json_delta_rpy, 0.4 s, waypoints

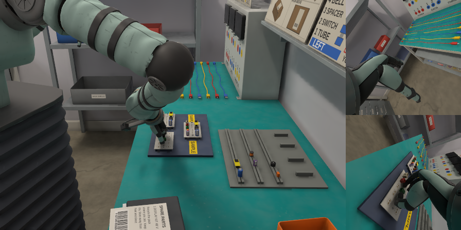R 296 -377 19, 11 -32 -94, 94 33 0, 10, tips 14 24 90, 15 55 91, 5 37 62. L 554 82 256, 0 0 -100, -100 0 0, 81, tips 13 10 103, 18 -89 104, 3 -89 105. Base. Camera -493 -743 511, 84 35 -42, 38 -92 -2

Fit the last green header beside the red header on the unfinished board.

{"right": {"position": {"x": 0.3, "y": -0.3, "z": -1.5}, "grip": 0.04, "thumb": {"thumb_x": 0.0, "thumb_y": 5.0, "thumb_z": 0.0}, "index": {"index_x": 0.0, "index_y": -4.2, "index_z": -0.1}, "middle": {"middle_x": 0.0, "middle_y": 0.0, "middle_z": -0.1}}, "left": {"position": {"x": 0.0, "y": 0.1, "z": -0.1}}, "base": {"forward": 0.1, "left": 0.0, "turn_left": 0.0}}
